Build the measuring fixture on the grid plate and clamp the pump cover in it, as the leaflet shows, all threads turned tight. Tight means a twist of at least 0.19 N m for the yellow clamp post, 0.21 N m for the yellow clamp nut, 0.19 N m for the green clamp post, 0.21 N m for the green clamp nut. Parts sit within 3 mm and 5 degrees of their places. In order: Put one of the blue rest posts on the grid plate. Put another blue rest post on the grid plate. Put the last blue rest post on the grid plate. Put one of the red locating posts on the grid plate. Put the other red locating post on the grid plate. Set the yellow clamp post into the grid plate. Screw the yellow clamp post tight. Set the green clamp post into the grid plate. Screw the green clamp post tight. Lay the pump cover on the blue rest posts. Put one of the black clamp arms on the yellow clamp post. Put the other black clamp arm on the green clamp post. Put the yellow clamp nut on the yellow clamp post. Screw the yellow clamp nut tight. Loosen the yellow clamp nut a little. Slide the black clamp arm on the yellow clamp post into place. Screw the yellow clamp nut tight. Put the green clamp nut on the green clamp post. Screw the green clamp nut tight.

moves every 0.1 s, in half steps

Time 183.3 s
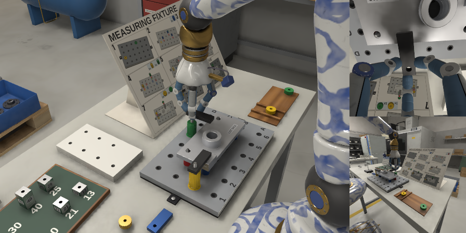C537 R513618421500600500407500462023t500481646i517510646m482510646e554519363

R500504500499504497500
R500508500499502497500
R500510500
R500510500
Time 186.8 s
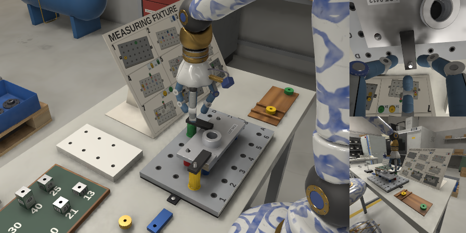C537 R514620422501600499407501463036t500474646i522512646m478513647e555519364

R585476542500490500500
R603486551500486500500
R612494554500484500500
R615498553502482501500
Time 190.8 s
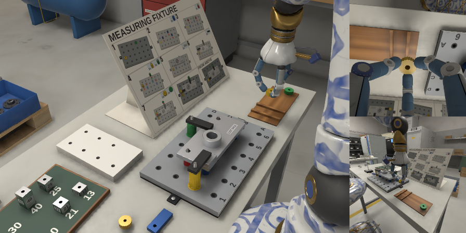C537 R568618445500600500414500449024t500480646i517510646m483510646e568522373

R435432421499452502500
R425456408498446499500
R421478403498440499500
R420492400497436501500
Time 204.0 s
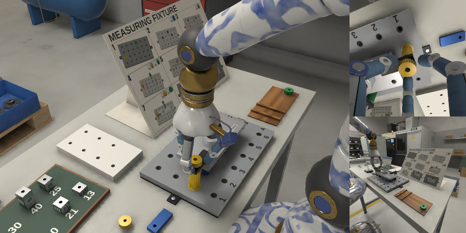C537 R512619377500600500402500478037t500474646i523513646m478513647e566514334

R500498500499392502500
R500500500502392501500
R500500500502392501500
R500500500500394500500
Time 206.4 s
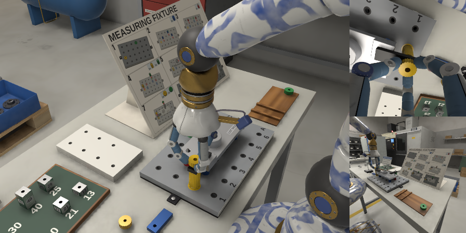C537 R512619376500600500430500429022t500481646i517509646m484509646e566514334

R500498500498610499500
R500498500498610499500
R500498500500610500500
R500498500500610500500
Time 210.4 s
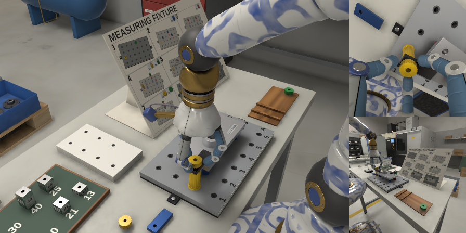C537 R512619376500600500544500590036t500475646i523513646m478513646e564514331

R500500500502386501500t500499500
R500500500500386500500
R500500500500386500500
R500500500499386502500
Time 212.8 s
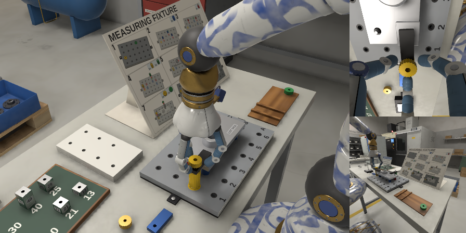C537 R512619376500600500543500410037t500474646i523513647m477513647e567514336

R500500500500504500500t500504500i496497500m505497500
R500500500500508500500t500504500i496497500
R500500500500520500500t500504500i495497500m505497500
R500498500501534498500t500504500i495498500m505497500
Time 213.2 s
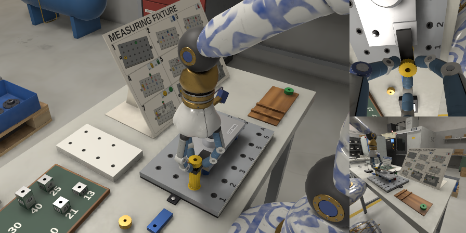C537 R512619376500600500533500406027t500478646i519510647m482511647e567514336

R500498500501556498500t500504501i499500500m501500500
R500500500500574500500t500504499i493497497m506496497
R500500500500590500500t500511494i483491490m516490490
R500500500500598500500t500519489i474486483m525484483
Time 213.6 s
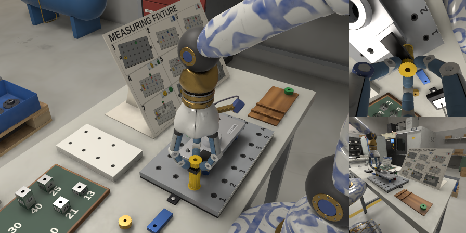C537 R512619376500600500477500403023t500480646i517509646m484510646e567514335

R500500500500604500500t500520488i473486482m526484482
R500498500498606499500t500519489i474486483e495502492
R500498500498606499500t500519490
R500498500499606497500m525485483
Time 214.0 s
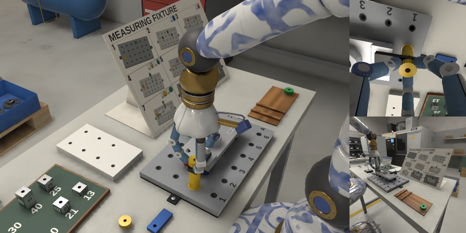C537 R512619377500600500416500446022t500481645i517509646m484510646e566514334

R500498500499604497500
R500498500500606500500
R500498500500606500500
R500498500498606499500
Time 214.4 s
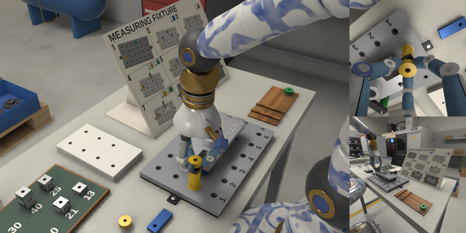C537 R512619377500600500401500511022t500481645i517509646m484510646e566514334

R498498499498606499500
R500496500500606500500
R500498500501606498500
R498498499498606499500
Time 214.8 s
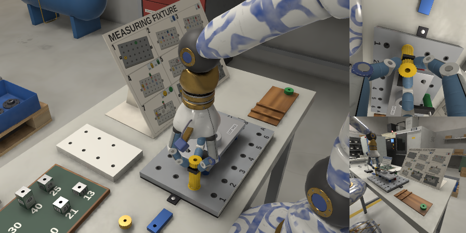C537 R512619377500600500445500583022t500481646i517509646m484509646e565515333

R498496499498606499500e493500491
R500496500498606499500
R498498499500604500500
R498496499500604500500
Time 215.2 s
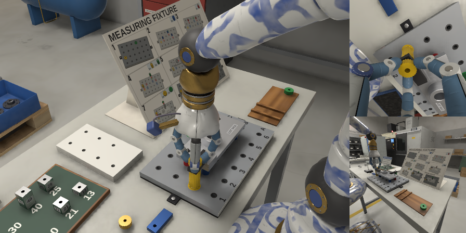C537 R512619377500600500518500598022t500481646i516509646m484509646e564515332

R498496499498606499500
R498496499498606499500
R498496499500606500500
R498496499500606500500e492502486
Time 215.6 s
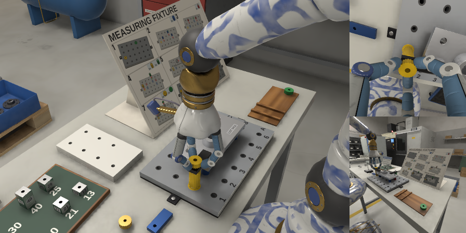C537 R512619377500600500582500557022t500481645i516509646m484510646e563515331

R498496499500606500500
R498496499498604499500
R498496499498604499500
R497496501498602499500
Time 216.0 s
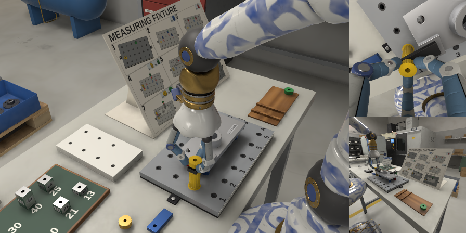C537 R512620377500600500599500484022t500481645i517509646m484510646e562515329

R498496499500584500500e489502483
R498496499500564500500
R497496501500536500500
hold
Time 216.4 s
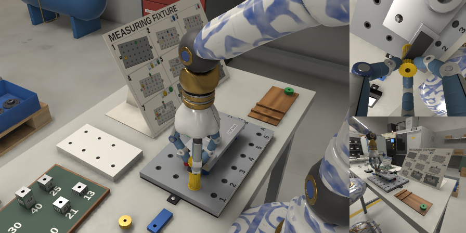C537 R512620377500600500585500448022t500481645i517509646m484510646e560515327

hold
R498496499500494500500t500515493i480489489m519488489
R498496499500488500500t500505498i493496497m507496497
R497496501502470501500t500499500i501500500m500501500
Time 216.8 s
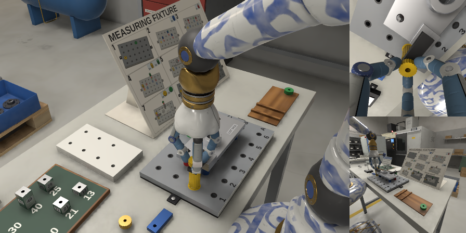C537 R512620376501600500588499453024t500480646i517510646m483510647e560515327

R497496501501450503500t500499500i501500500m499501500
R500498500499424502500t500498500i501500500
R500500500500402500500t500497500i501500499m499501499
R500500500502390501500t500496500i503500499m498502499
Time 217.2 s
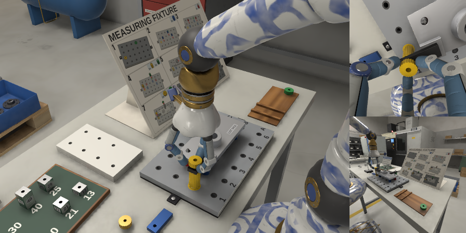C537 R512619376500600500599500511029t500478646i519512646m481511646e561515329

R500500500502388501500t500498500m498502499
R502500501501390503500
R500500500499390502500i501501500m498501500
R500500500500390500500t500499500i501501500
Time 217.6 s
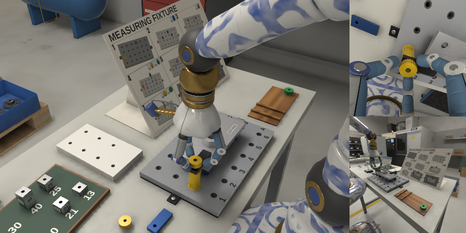C537 R512619376500600500560500580033t500476646i522512646m479513646e563515330

R500500500502390501500t500498501m498500501
R500500500502390501500i501501501m499500501
R500500500500390500500
R502500501500390500500t500499500
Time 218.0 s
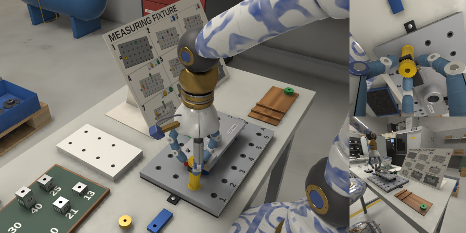C537 R512619377500600500484500599037t500474647i523513647m477513647e564514332

R502500501499390502500
R500500500501390503500
R500500500502388501500
R500500500500390500500
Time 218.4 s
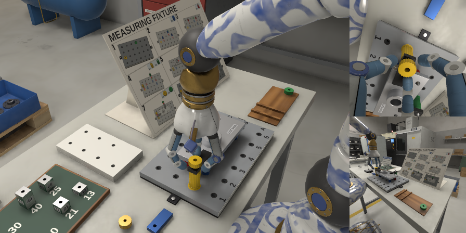C537 R512619376500600500417500556037t500474647i523513647m477513647e565514333

R500500500500390500500
R500500500500390500500
R500498500502390501500
R500498500501390503500
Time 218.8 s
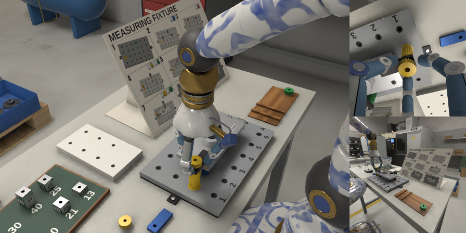C537 R512619377500600500402500479037t500473647i523513647m477513647e566514334

R500500500500390500500
R500500500500388500500
R500500500500390500500
R500500500501390503500
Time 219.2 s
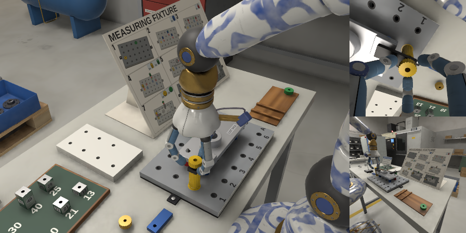C537 R512619376500600500448500414037t500473647i523513647m477513647e566514335

R500500500501390503500
R500500500500390500500
R500500500500392500500
R500500500502412501500
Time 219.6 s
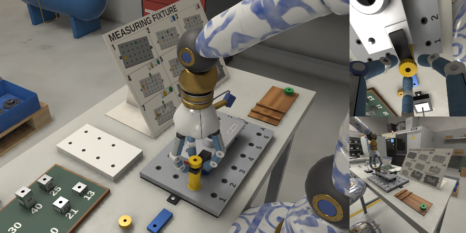C537 R512619377500600500524500403037t500473647i523513647m477513647e566514336

R502498501502438501500
R500498500500466500500
R500500500
hold
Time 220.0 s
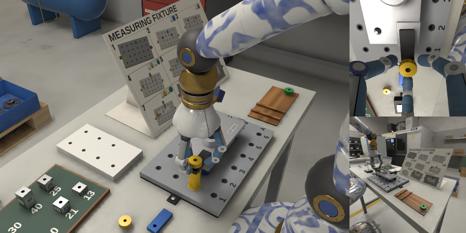C537 R512619376500600500544500410037t500473647i523513647m477513647e567514336

hold
R500500500500504500500t500503500i497498500m503498500
R500500500500508500500t500505500i495497500m505497500
R500500500500520500500t500505500i495497500
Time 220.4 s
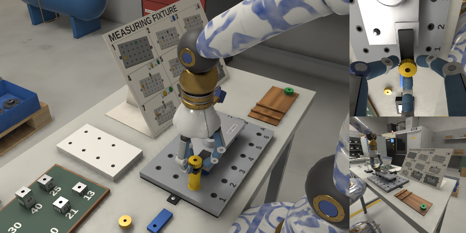C537 R512619376500600500540500408030t500477647i520511647m480511647e567514336

R500500500500534500500t500505500i495497500m505497500
R500500500500554500500t500505500i495497500m505497500
R500498500500574500500t500504499i494497498m505497498
R500500500500594500500t500511494i484492491m514491491
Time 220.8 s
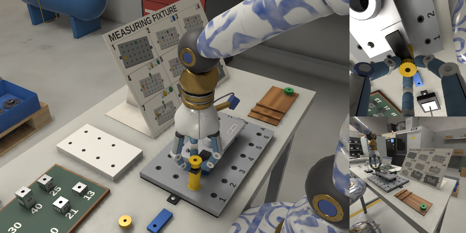C537 R512619376500600500496500400025t500480647i518509648m483510647e567514336

R500500500498606499500t500518490i475487484m523486484
R500498500498612499500t500521488i473486481m525485482
R500498500499614497500t500520489i473487482e493500491
R500498500501614498500m524485484
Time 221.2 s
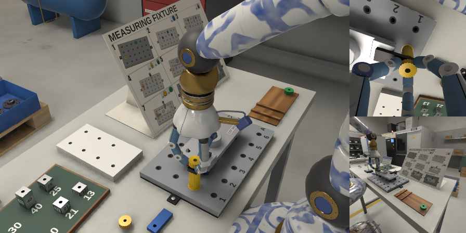C537 R512620377500600500424500435022t500481646i517509646m484510646e566514335

R500496500500614500500i474487483
R500496500500614500500
R500498500498614499500
R500496500498614499500
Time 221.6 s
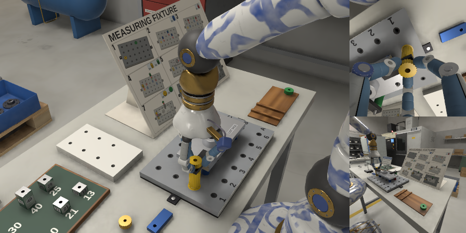C537 R512620377500600500401500512022t500481646i517509646m484510646e565514334

R500496500498612499500
R498496499499612497500
R500496500499614497500
R500496500500614500500
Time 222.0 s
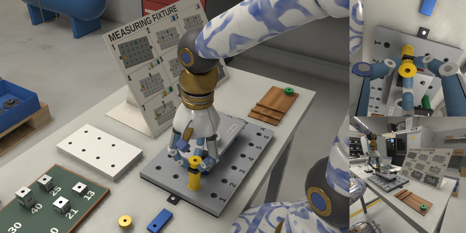C537 R512620377500600500442500582022t500481646i517509646m484510646e565514334

R500496500500614500500
R498496499500614500500
R498496499498614499500e493502489
R498496499498612499500
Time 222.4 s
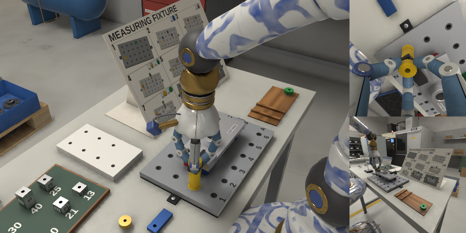C537 R512620377500600500521500598022t500481646i517509646m484510646e564515332

R498496499498612499500
R498496499500614500500
R498496499500614500500t500519490i474487483m524484483
R498496499498614499500
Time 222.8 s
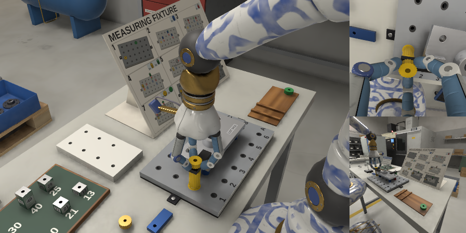C537 R512620377500600500587500550022t500481646i516509646m484510646e563515331

R498496499498614499500
R498496499499614497500e488502485
R498496499500610500500
R497496501500588500500
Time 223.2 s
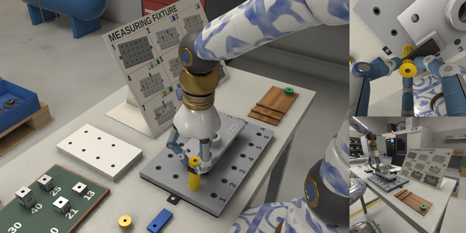C537 R512620377500600500596500473022t500481646i516509646m484509646e561515328

R498494499500564500500
R497494501500536500500
hold
hold
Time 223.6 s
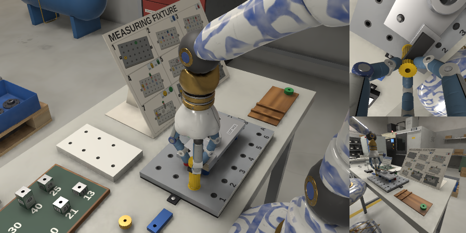C537 R512620377500600500588500452022t500481646i517509646m484509646e560515327

hold
R500500500500500500500
hold
hold
hold
R500500500500500500500
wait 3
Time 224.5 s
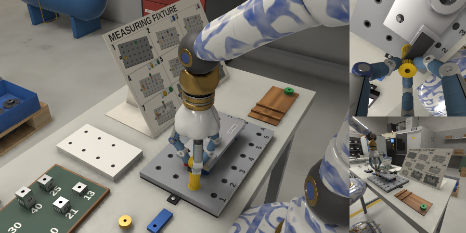C537 R512620377501600500587500451022t500481646i516509646m484509646e560515328

R498496499500494500500t500514493i481490489m518489489
R497494501499486502500t500504499i494497498m506496498
R497494501499470502500t500499500i501500500m499500500
R498496499499452502500t500498500i501500500m499501500
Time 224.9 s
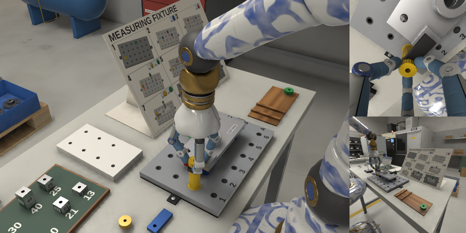C537 R512620377500600500592500462025t500480646i517511647m482510647e561515328

R498498499502424501500t500498499i501500499m499501499
R500500500502404501500t500498500i501499499m499501499
R500500500502392501500t500496500i504501499m497503499
R500500500500390500500i505502500m496503500
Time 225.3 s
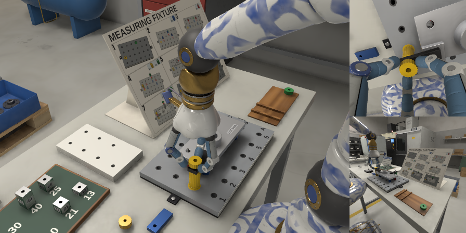C537 R512620377500600500597500525030t500477646i520511646m480511646e562515329

R500500500500390500500t500497501i504502500
R502500501499390502500i501501500
R502500501501390503500
R500500500501390503500
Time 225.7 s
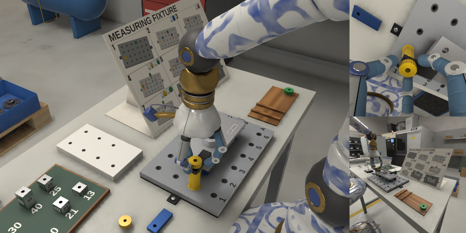C537 R512620377500600500548500588037t500474647i523513646m477513646e564515331

R500500500500390500500
R500500500500390500500
R500500500502390501500
R500500500502390501500
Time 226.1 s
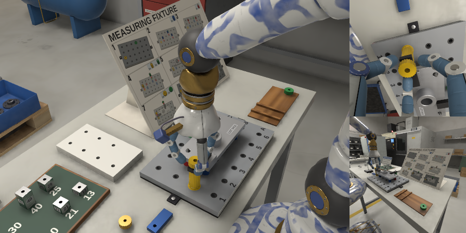C537 R512620377500600500469500595037t500474647i523513646m477513646e564515333

R500500500500392500500
R500500500500392500500
R500500500499390502500
R500498500499390502500
